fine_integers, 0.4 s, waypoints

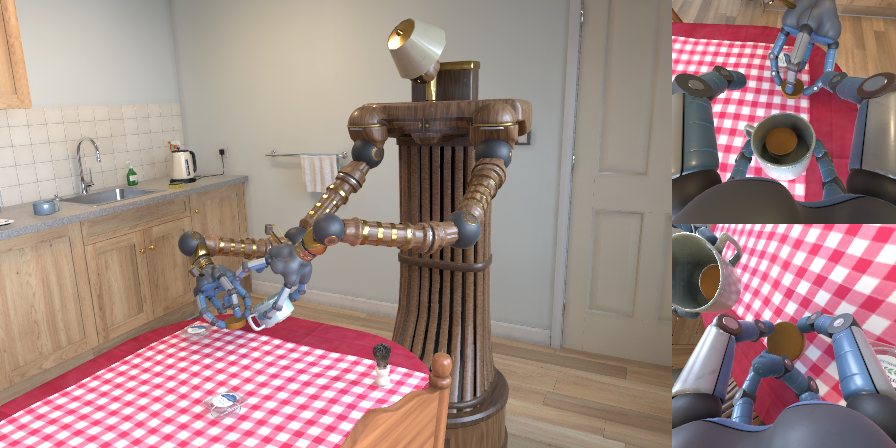R 847 -311 68, 21 71 -68, -23 -64 -74, 0, tips 0 -32 179, 39 0 180, 0 -26 114, -38 0 179. L 861 -185 178, 7 -74 -66, -66 -53 53, 141, tips 0 80 179, 79 0 179, 0 -81 179, -80 0 179. Camera 1954 707 689, -84 -50 -23, -50 86 -4
84673,-31139,6797,-22865,3780,-1261,0,0,-3235,17872,3855,46,17980,0,-2608,11376,-3820,24,17912,86112,-18458,17843,22003,-7942,4447,14080,0,7960,17900,7948,0,17852,49,-8080,17873,-8025,49,17873

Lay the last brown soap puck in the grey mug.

86008,-27649,12262,-20349,2536,-254,0,0,-3249,17813,2658,30,17527,0,-2633,11357,-2679,-3,17467,86117,-18437,17906,22039,-7957,4434,12578,0,8014,17898,7980,0,17852,-1951,-4280,17173,-4624,-2052,17273
